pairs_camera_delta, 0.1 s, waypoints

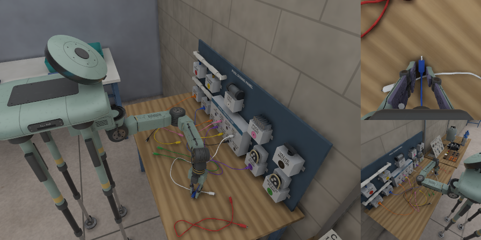R 77 375 1201, -8 86 50, -87 -31 39, 23. Base. Camera 1072, 0 -77 -63

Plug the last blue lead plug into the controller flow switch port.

position x=+0 y=+1 z=+1 rotation rx=+0.2 ry=-0.1 rz=+0.1 grip=-23 | base forward=+0 left=+0 turn_left=+0.0
